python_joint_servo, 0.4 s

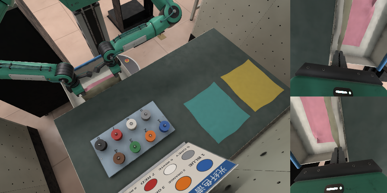R joints 39 62 -76 121 53 -75 -29, 395 -293 837, 1 0 -100, 100 0 1, 3. L joints 56 9 -95 101 54 -87 4, 393 -74 837, 0 0 -100, -100 0 0, 2. Torso joints 745. Base. Camera 920 -199 1610, -36 22 -91, 56 83 -2
right.servo_j([0.680, 1.083, -1.321, 2.115, 0.924, -1.314, -0.506])
right.gripper.move(0.003)
left.servo_j([0.972, 0.164, -1.657, 1.757, 0.947, -1.516, 0.067])
left.gripper.move(0.002)
torso.move(0.745)
base.move(0.000, 0.000, 0.000)

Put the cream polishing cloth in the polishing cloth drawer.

right.servo_j([0.640, 1.065, -1.340, 2.075, 0.876, -1.269, -0.505])
left.servo_j([0.935, 0.158, -1.684, 1.718, 0.907, -1.477, 0.059])
left.gripper.move(0.003)
